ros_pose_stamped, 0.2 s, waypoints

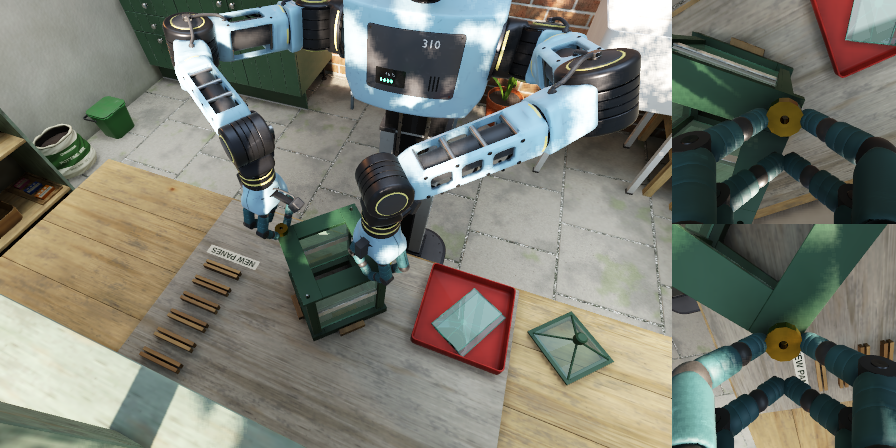R 490 -175 221, 0 0 -100, 97 -22 0, 19, tips 18 -18 130, 19 18 130, -19 6 126, -19 -6 126. L 519 52 223, 0 0 -100, 47 88 0, 19, tips 18 18 130, 19 -18 131, -19 -6 127, -19 6 126. Camera 846 125 810, -54 -25 -80, -35 93 -5
right_pose: {position: {x: 0.4903, y: -0.1753, z: 0.2205}, orientation: {x: -0.782, y: -0.623, z: 0.000, w: 0.002}}
right_gripper: {position: 0.0195}
right_thumb: {thumb_x: 0.0185, thumb_y: -0.0181, thumb_z: 0.1303}
right_index: {index_x: 0.0186, index_y: 0.0176, index_z: 0.1302}
right_middle: {middle_x: -0.0186, middle_y: 0.0062, middle_z: 0.1264}
right_ring: {ring_x: -0.0186, ring_y: -0.0062, ring_z: 0.1264}
left_pose: {position: {x: 0.5195, y: 0.0517, z: 0.2233}, orientation: {x: 0.241, y: 0.971, z: 0.000, w: 0.001}}
left_gripper: {position: 0.0193}
left_thumb: {thumb_x: 0.0184, thumb_y: 0.0179, thumb_z: 0.1303}
left_index: {index_x: 0.0186, index_y: -0.0176, index_z: 0.1306}
left_middle: {middle_x: -0.0186, middle_y: -0.0059, middle_z: 0.1265}
left_ring: {ring_x: -0.0186, ring_y: 0.0062, ring_z: 0.1265}

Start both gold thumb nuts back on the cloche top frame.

right_pose: {position: {x: 0.4794, y: -0.1683, z: 0.2209}, orientation: {x: -0.950, y: -0.314, z: 0.003, w: -0.001}}
right_gripper: {position: 0.0049}
right_thumb: {thumb_x: 0.0186, thumb_y: -0.0074, thumb_z: 0.1267}
right_index: {index_x: 0.0186, index_y: -0.0007, index_z: 0.1232}
right_middle: {middle_x: -0.0186, middle_y: 0.0008, middle_z: 0.1240}
right_ring: {ring_x: -0.0186, ring_y: -0.0008, ring_z: 0.1240}
left_pose: {position: {x: 0.5095, y: 0.0433, z: 0.2228}, orientation: {x: 0.562, y: 0.827, z: 0.000, w: 0.000}}
left_gripper: {position: 0.0048}
left_thumb: {thumb_x: 0.0184, thumb_y: 0.0062, thumb_z: 0.1258}
left_index: {index_x: 0.0186, index_y: 0.0019, index_z: 0.1227}
left_middle: {middle_x: -0.0186, middle_y: 0.0001, middle_z: 0.1234}
left_ring: {ring_x: -0.0186, ring_y: 0.0001, ring_z: 0.1234}
